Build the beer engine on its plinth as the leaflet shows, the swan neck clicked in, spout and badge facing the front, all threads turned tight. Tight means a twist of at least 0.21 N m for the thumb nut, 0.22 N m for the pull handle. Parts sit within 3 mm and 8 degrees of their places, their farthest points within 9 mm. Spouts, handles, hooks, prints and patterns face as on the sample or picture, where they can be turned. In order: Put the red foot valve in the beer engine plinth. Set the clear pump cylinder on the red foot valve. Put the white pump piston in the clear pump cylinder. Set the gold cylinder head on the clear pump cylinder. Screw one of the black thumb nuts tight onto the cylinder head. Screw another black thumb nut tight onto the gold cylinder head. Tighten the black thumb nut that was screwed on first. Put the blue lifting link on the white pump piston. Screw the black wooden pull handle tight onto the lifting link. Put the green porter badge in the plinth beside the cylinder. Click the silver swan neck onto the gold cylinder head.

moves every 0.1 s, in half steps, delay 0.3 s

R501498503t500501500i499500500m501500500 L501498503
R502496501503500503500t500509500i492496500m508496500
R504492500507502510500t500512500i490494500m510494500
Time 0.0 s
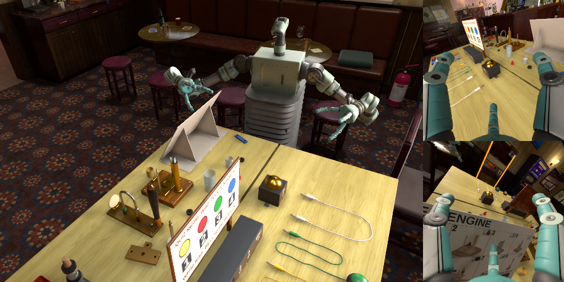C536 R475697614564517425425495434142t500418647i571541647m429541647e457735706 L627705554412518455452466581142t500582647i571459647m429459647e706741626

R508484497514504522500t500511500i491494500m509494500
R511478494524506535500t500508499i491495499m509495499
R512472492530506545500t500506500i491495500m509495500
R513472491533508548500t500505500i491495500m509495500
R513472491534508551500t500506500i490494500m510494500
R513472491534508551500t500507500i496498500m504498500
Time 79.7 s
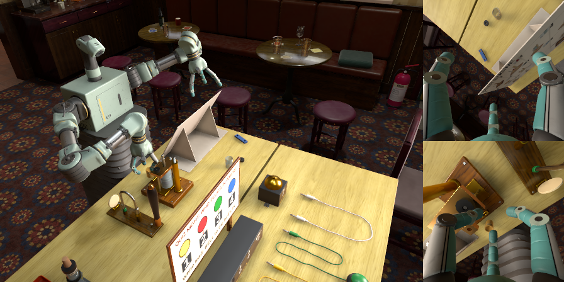C536 R418729513500600500402500522049t500472645i530517647m470517646e368686468 L485681610531594489422519441142t500582647i571459647m429459647e465658678

R485498441t500494501e461502480
R458496442
R441498460t500501500
R439498485t500506499
R453500521t500508499
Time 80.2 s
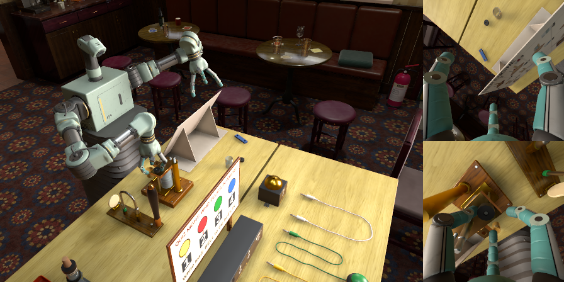C536 R425729511500600500402500521057t500460647i530517647m470517646e371685469 L485681610531595489422519441142t500582647i571459647m429459647e465658678

R477498547t500509498
R510498560t500507499
R538498561
R555500543
R558500518t500494501
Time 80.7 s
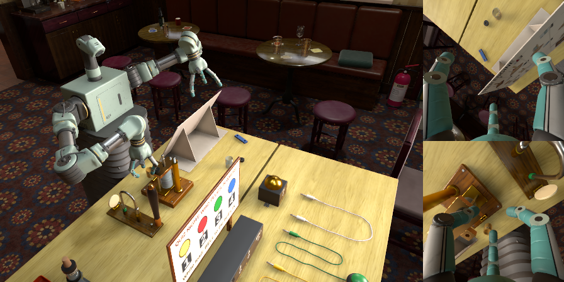C536 R416729508500600500403500523054t500465647i530517647m470517646e363687466 L485681609531594489422519441142t500582647i571459647m429459647e465658678

R543500482t500491502
R518500455t500491502
R484498442t500493501
R457498441
R439498459t500501500
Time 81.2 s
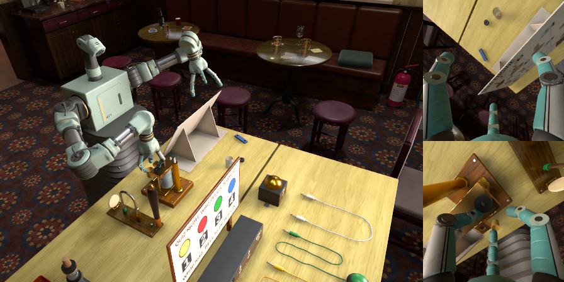C536 R424729516499600500402500522050t500471645i530517647m470517646e373686471 L485681610531594489422519441142t500582647i571459647m429459647e465658678

R437498484t500506500
R453498521t500508499
R477498547t500508499
R512498560e549512522
R539498559e568510533
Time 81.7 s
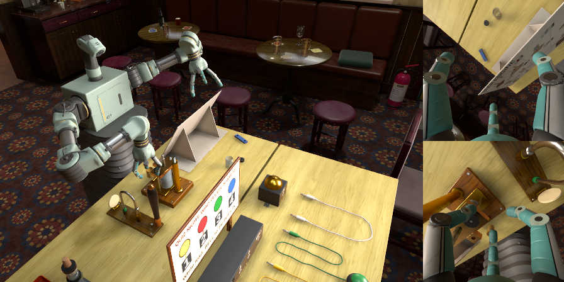C536 R419729506500600500402500522058t500458648i530517647m470517646e364685466 L485681610531594489422519441142t500582647i571459647m429459647e465658678

R555498543
R559498516t500493502
R543500482t500491502
R522500457t500491502
R504498458t500494501
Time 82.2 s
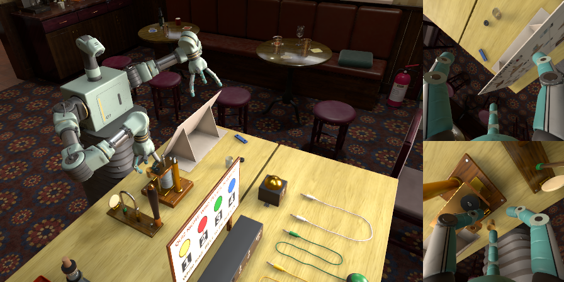C536 R420729515500600500402500522049t500472645i530517647m470517646e370687469 L485681610531594489422519441142t500582647i571459647m429459647e465658678

Rt500498500
Rt500501500
Rt500503499
Rt500504499
Rt500505499
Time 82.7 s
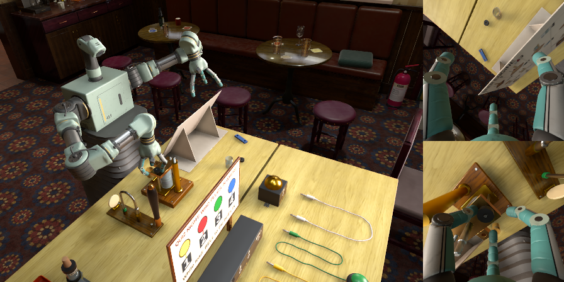C536 R426729511500600500402500522057t500460647i530517647m470517646e371686470 L485681610531594489422519441142t500582647i571459647m429459647e465658678

R493498497t500505499
R477498483t500506499
R457498469t500506499
R442498474t500507499
R436498491500500500500t500509498
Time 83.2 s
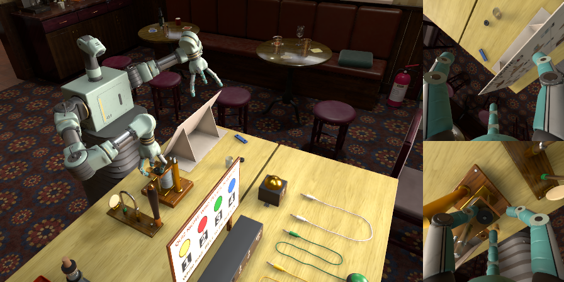C536 R426729510500600500402500522056t500462647i530517647m470517646e371686469 L485681610531594489422519441142t500582647i571459647m429459647e465658678

R451498522t500510498
R477498547t500507498
R513498559t500500501
R538498557t500496501
R552498539t500495501
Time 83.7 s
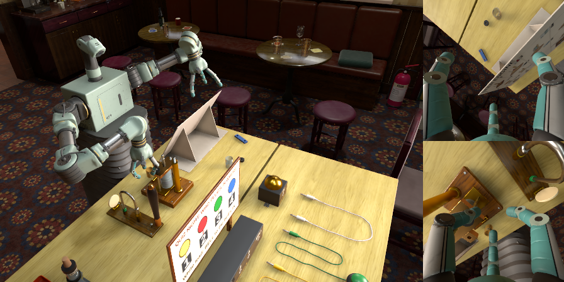C536 R418729506500600500402500522053t500466646i530517647m470517646e363686466 L485681609531594489422519441142t500582647i571459647m429459647e465658678

R555498514t500491502
R541498481t500490502
R519498454t500491502
R485498441t500497501e461502480
R458498442t500501500
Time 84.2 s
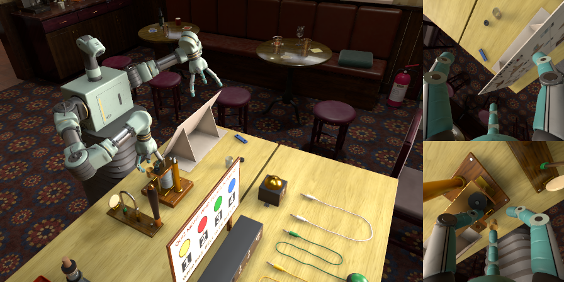C536 R422729516500600500402500521050t500470645i530517647m470517646e372686470 L485681610531594489422519441142t500582647i571459647m429459647e465658678

R441498460t500504499
R438498487t500507498
R453498521t500509498
R477498547t500509498
R511498558t500504500
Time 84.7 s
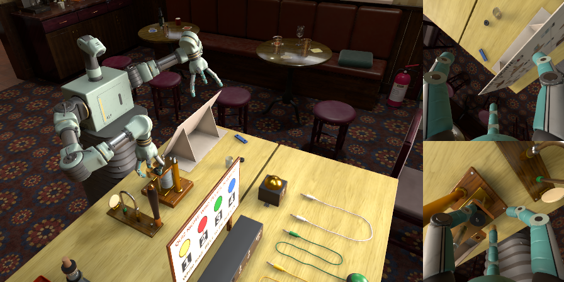C536 R422729507500600500402500522058t500458648i530517647m470517646e366686467 L485681610531594489422519441142t500582647i571459647m429459647e465658678

R537498559t500500501
R554498540t500496501
R559498516t500492502
R547498479t500491502
R530500454t500491502
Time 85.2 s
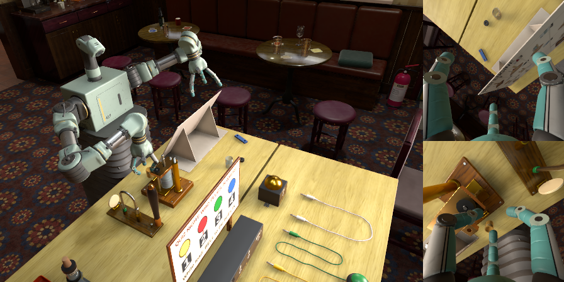C536 R418729513500600500402500522049t500472645i530517647m470517646e368687468 L485681610531594489422519441142t500582647i571459647m429459647e465658678

R514498456t500495501
Rt500499500
R498496490t500502500
Rt500503499
hold
